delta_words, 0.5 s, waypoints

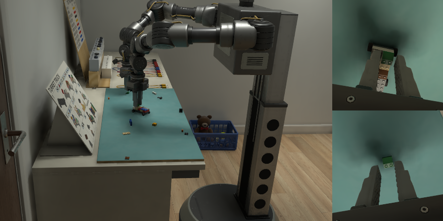R -189 617 1916, 0 100 0, 29 0 96, 22. L -114 616 1658, 0 100 0, 60 0 80, 22. Base. Camera 668, 2 36 93, 100 -4 0

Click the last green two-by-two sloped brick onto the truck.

R right 1 down 18 near 1 tipaway 0 L right 12 up 30 near 33 ccw 1 B500500500
